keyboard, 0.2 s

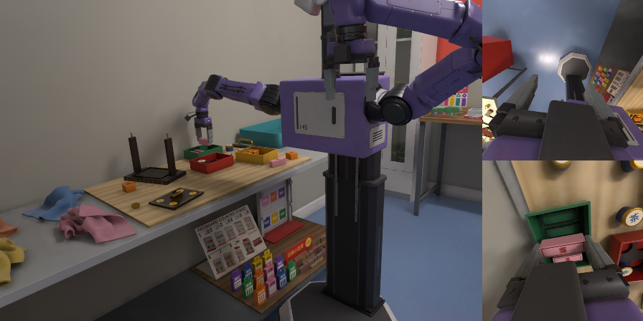R -229 402 1847, 0 100 1, 70 0 -72, 84. L 251 100 831, 0 100 0, -69 0 72, 94. Base. Camera 510, -2 28 96, 100 8 0

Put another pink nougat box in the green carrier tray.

R> a1 f15 s1 x10
